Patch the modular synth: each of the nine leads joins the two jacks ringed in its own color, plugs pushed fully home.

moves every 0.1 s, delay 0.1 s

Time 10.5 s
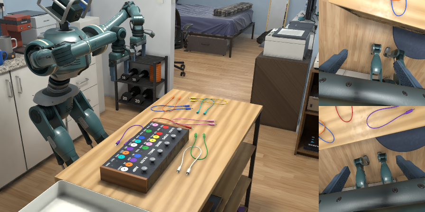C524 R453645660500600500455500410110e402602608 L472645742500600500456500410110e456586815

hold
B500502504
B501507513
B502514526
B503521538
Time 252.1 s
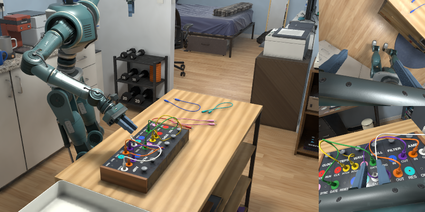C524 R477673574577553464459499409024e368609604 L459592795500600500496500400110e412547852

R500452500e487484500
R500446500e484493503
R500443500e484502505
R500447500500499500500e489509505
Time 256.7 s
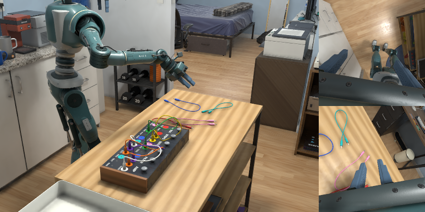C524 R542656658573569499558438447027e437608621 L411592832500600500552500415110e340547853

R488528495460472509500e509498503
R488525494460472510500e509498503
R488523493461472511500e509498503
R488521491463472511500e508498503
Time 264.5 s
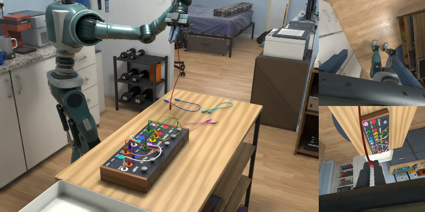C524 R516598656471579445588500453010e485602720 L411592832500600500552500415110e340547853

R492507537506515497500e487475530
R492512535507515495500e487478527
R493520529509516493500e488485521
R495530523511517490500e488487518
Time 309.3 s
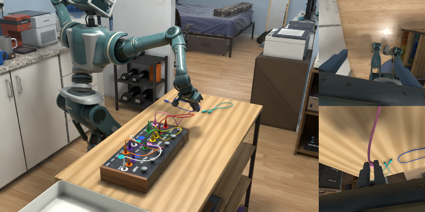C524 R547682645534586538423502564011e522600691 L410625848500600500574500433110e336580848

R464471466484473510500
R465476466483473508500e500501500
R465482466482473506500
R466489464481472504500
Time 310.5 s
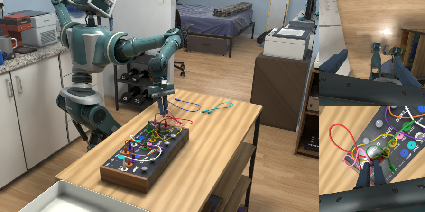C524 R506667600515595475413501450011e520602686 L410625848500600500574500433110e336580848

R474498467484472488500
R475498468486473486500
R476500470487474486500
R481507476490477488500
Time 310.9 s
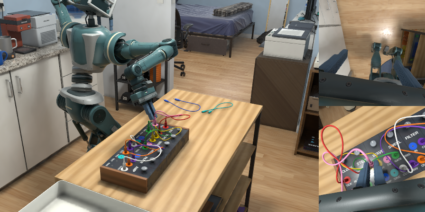C524 R495667586544584468440501420011e513611670 L410625848500600500574500433110e336580848

R485514482493483490500
R491522490496490493500
R496527495498495496500
R500526499
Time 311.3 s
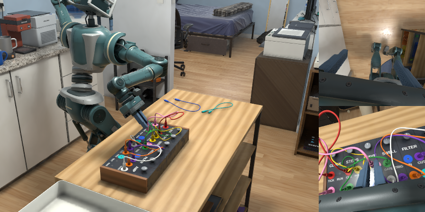C524 R489674580560575472459500409011e502630656 L410625848500600500574500433110e336580848

R500520500
R500511500
hold
hold
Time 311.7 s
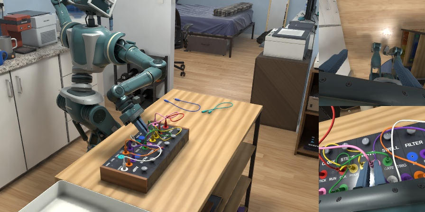C524 R489681580561574473459500409011e500633655 L410625848500600500574500433110e336580848

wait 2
R498502500499500500500
R495505500
R494506501
R494506500
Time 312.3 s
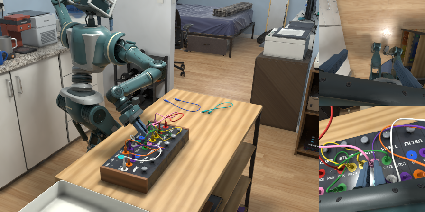C524 R488682580561574472459499409011e500633655 L410625848500600500574500433110e336580848

R496504497
R497502493499500501500
R500500492
R502499493
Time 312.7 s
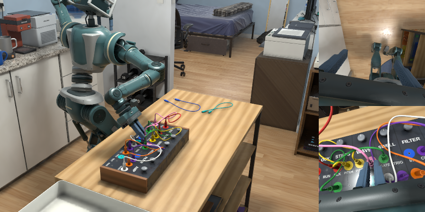C524 R486684578560574472459498409011e498635654 L410625848500600500574500433110e336580848

R505499494
R506500495
R508500496
R508500497
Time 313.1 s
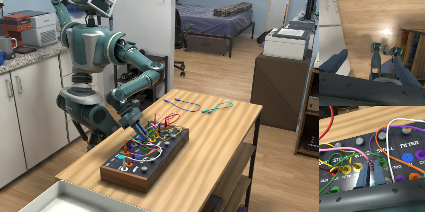C524 R489683576560574471459498409011e497636654 L410625848500600500574500433110e336580848

R507500500
R505500502
R502500505
R499500506
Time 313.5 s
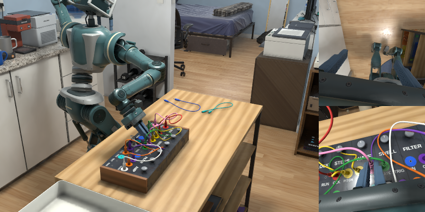C524 R491683576560574471459498409011e499635654 L410625848500600500574500433110e336580848

R498500504
hold
hold
R500500500
hold
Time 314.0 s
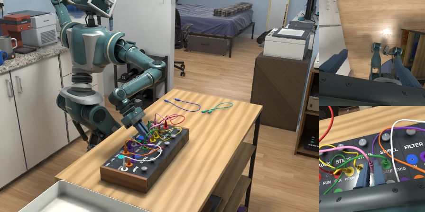C524 R491684577560574471459498409011e500634655 L410625848500600500574500433110e336580848

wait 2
R501501500501500499500
R501502500
R500504500
R500506500
R500507500
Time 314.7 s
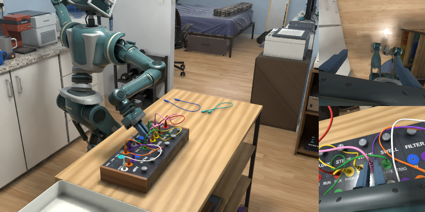C524 R491684577561574472459499409011e499634655 L410625848500600500574500433110e336580848

R500508500501500501500
R500510500
R500510500501500502500
R499511500
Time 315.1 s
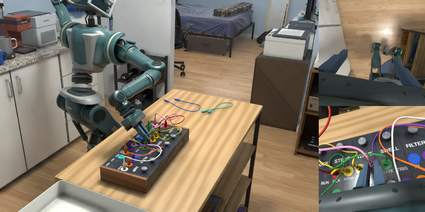C524 R491686577561574472459499409011e499635655 L410625848500600500574500433110e336580848

R499513500502501502500
R499515500
R499517500502501503500
R499518500
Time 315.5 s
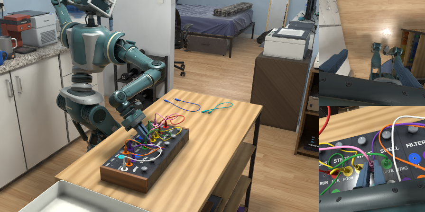C524 R491687577560575472459498409011e499635655 L410625849500600500574500433110e336580848

R499518500
R499519500503500503500
R499520500
R499522500503501504500
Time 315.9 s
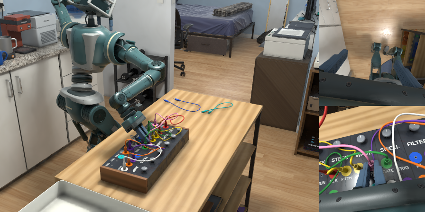C524 R491688577560575472460498409011e499635655 L410625849500600500574500433110e336580848

R501502498500500500500
hold
hold
hold
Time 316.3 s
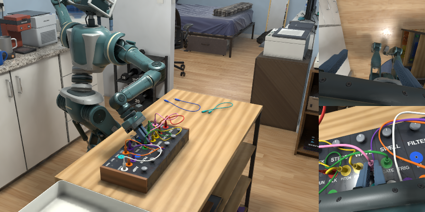C524 R491689577560575473460498408011e499635655 L410625848500600500574500433110e336580848

hold
hold
R501501499500501499500
R501501500499501498511
R501501500499501498500
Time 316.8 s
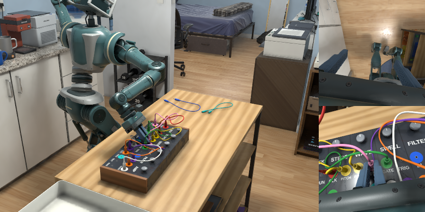C524 R491689577560575472460498408011e499635655 L410625848500600500574500433110e336580848

hold
hold
R499499500
R492491503
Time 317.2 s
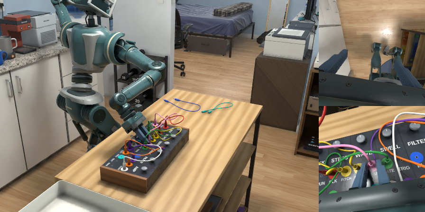C524 R491689577561574471459498409022e499635655 L410625848500600500574500433110e336580848

R485481506
R480474509
R479472510
R482476508
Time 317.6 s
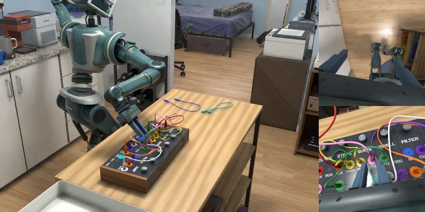C524 R485680580561574471459498409022e499634654 L410625848500600500574500433110e336580848

R487482506
R493491504
R498497501
hold
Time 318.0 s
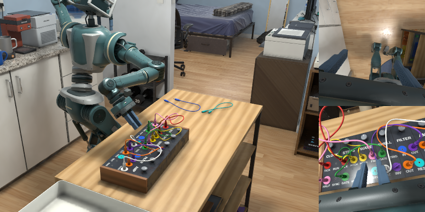C524 R480674582561574471459498409022e498634654 L410625848500600500574500433110e336580848

hold
R500485500500500500506
R500467500
R500453500
R500450500
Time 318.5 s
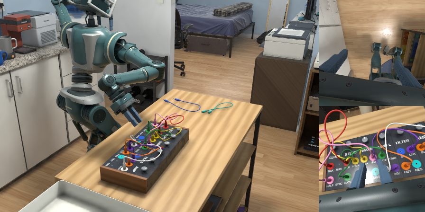C524 R480667582560574471459498409028e498633653 L410625848500600500574500433110e336580848

R499460500e495491495
R500473500e498485497
R501480500e501482498
R500482500e500481500 Le500499500
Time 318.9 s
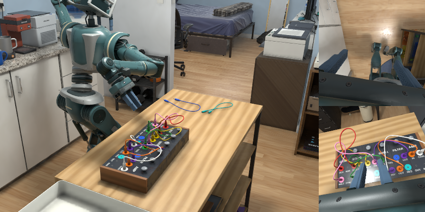C524 R480650582560574471459498409028e496629652 L410625848500600500574500433110e336580848

R500482500e500482500 Le500501499
R500481500e499482500 Le500500498
R500480500e498481501
R500481500e498484500
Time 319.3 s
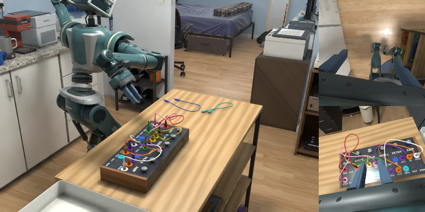C524 R480642582561574471459498409028e496621652 L410625848500600500574500433110e336579848

R500487500e499490500
Re499495500
hold
L500500500
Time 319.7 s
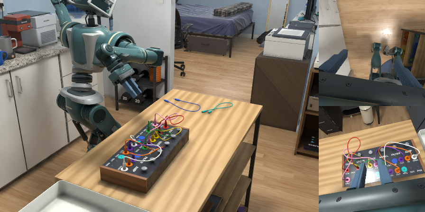C524 R480637582561574471459498409028e496616652 L410625848500600500574500433110e336579848

hold
hold
hold
R500498499
R499496498499501500500
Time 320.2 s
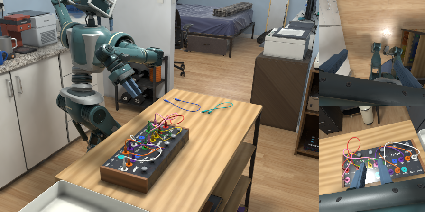C524 R480637582561574471459498409028e496616652 L410625848500600500574500433110e336580848

R497493497
R497491496498501499500
R496489495497502499500
R495487494497503499500
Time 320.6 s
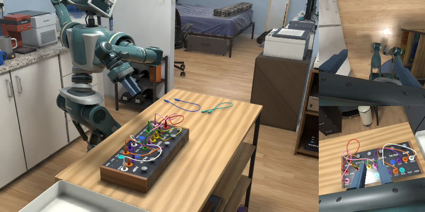C524 R479634581561573468457497410028e495615651 L410625848500600500574500433110e336580848

R494485493497503499500e494500496
R494483492497503498500e492499495
R494483492496503498500e493498496
R493479492495504498500e493498496
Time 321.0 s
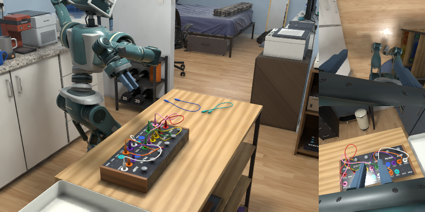C524 R476627578561570463453494412028e492615650 L410625848500600500574500433110e336580848

R492478493495504498500e492499495
R491477492495504498500e491498495
R491477492495504498500e489498494
R491476493496504498500e488498494
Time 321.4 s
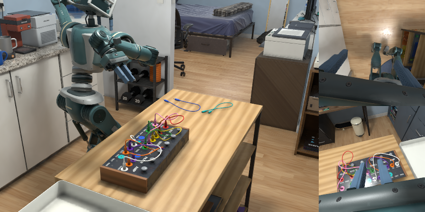C524 R473618574560566454448489416028e489614648 L410625848500600500574500433110e336579848

R490475493496504499500e489498495
R490475493495504499500e488499494
R490476494495504498500e487500494
R491476495496504498500e486501494
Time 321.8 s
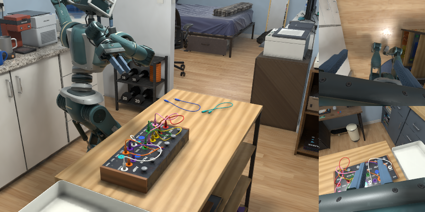C524 R469607572558561446443484420028e484613646 L410625848500600500574500433110e336579848

R492477495496504498500e486501494
R492479495497503499500e484503494
R493482495498503499500e482503493
R494484496498503500500e484502494
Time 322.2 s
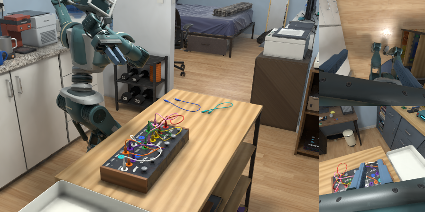C524 R465598569556557441438482424028e478614643 L410625848500600500574500433110e336580848

R495486497498502500500e484505495
R495489497498501502500e481505494
R494493497497500504500e480508494
R493496498495497508500e482510496
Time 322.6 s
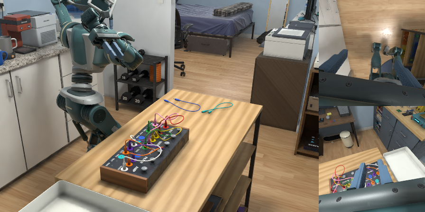C524 R463592568554557438437478426028e470615640 L410625848500600500574500433110e336579848

R492499499491494512500e481510495
R490500500487490518500e480513496
R489502501483486525500e481516497
R489503502481483530500e481514497
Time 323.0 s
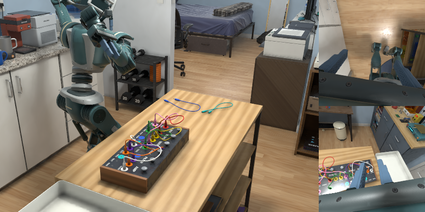C524 R459592568548558434452455425028e462620638 L410625848500600500574500433110e336580848

R492503503481481531500e484514499 Le500501500
R494503504481480532500e486514500
R496504505481479533500e488514500
R500505505482478534500e487513500
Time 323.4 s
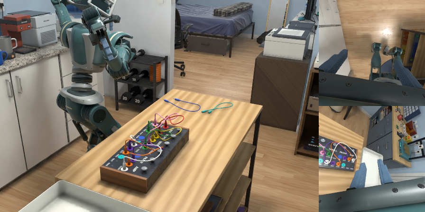C524 R456593569539560430501423436028e455626638 L410625848500600500574500433110e336579848

R505506506482476536500
R512505507482473538500
R524505509483470540500e489512502
R541505513484468540500e491507501
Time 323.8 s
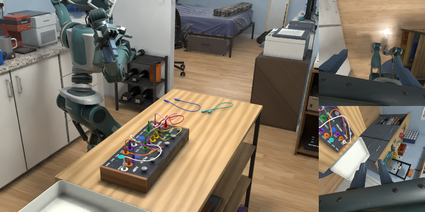C524 R459596572533560427562428469028e450632638 L410625848500600500574500433110e336580848

R559504519485467538500e493504501
R575505526489468532500e497497500
R585509534495471525500e501489499
R587519541500476520500e506483498
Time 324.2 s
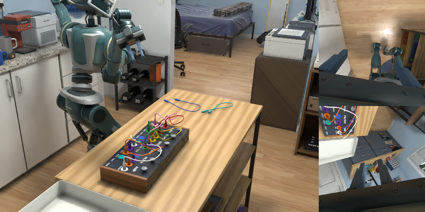C524 R486598581534564431594469517028e447633638 L410625848500600500574500433110e336579848

R584531548505480518500e509479498
R577544554509483518500e509477498
R562556556512487519500e511479499
R548567559515492519500e511478500 Le500501502
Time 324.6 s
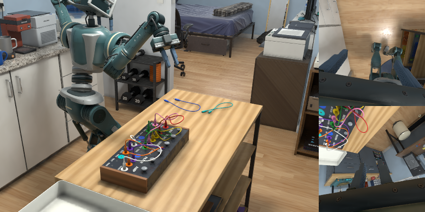C524 R520613601531578446591493542028e450625638 L410625848500600500574500433110e336580848

R534573563518500517500e512477501
R521570562519509513500e513478502
R513555557518516507500e514479503
R508539549516521502500e512483503
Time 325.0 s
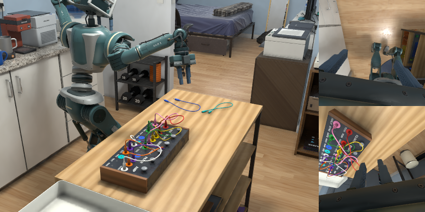C524 R532643626510594467592503538028e455616638 L410625848500600500574500433110e336580848

R507528545514524498500e511485503
R506523542512526497500e510487503
R506519541511526497500e510490503
R505516540511527498500e510491503
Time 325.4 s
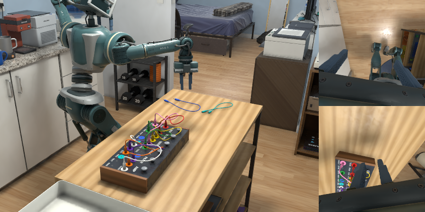C524 R535655645504599483600497504028e459610639 L410625848500600500574500433110e336580848

R503514539511528499500e509491503
R502513538510528500500e509492503
R501512537510528501500e509493503
R499512536510528502500e508493503
